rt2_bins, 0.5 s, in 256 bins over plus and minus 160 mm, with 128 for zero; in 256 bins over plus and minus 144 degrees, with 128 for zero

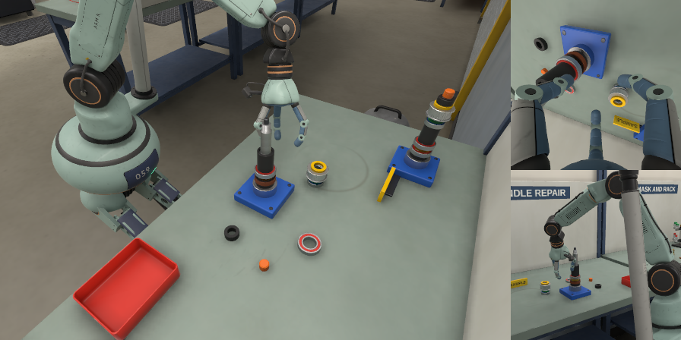R 477 97 142, 20 -31 -93, 48 86 -18, 74, tips 0 -45 147, 39 22 147, -39 23 146. Base. Camera 708 -458 597, -35 64 -68, 88 48 0

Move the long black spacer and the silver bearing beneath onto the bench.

0 120 84 106 123 125 128 122 128 128 128 128 128 128 128 128 128 128 128 128
